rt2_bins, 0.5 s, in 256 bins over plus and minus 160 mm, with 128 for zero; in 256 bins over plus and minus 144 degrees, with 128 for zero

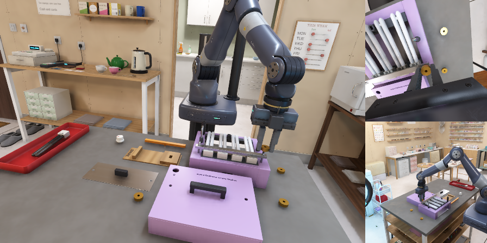R 523 237 999, -1 -1 -100, 1 100 -1, 25. Base. Camera 1094 84 1290, -91 -16 -39, -20 98 6

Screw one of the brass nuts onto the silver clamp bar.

0 127 128 118 128 128 128 211 128 128 128
